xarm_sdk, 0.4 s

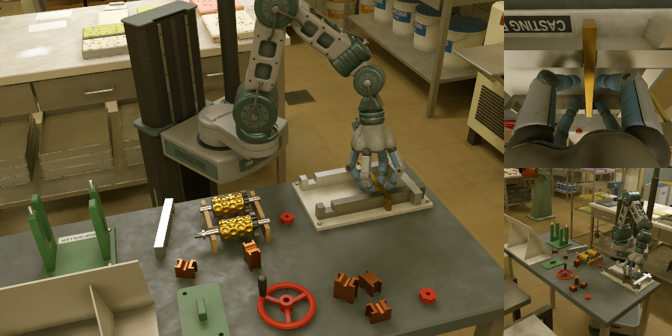R 524 76 38, 27 -18 -95, 95 23 22, 45, tips 0 -31 157, 32 0 157, 0 33 157, -31 0 157. Base. Camera 1043 -877 817, -58 59 -56, 73 68 -5
arm.set_servo_cartesian([524.1, 76.5, 38.4, 166.7, 13.4, 100.4])
arm.set_gripper_position(236)
arm.move_thumb(0.0, -30.9, 157.3)
arm.move_index(32.5, 0.0, 156.9)
arm.move_middle(0.0, 32.6, 157.2)
arm.move_ring(-30.6, 0.0, 157.1)
base.move(0.0, 0.0, 0.0)

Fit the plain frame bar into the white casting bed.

arm.set_servo_cartesian([524.3, 74.1, 71.1, 166.7, 13.4, 100.4])
arm.set_gripper_position(221)
arm.move_thumb(0.0, -29.9, 157.6)
arm.move_index(30.5, 0.0, 157.8)
arm.move_middle(0.0, 30.6, 157.5)
arm.move_ring(-30.4, 0.0, 157.0)
base.move(-0.1, 0.0, 0.0)
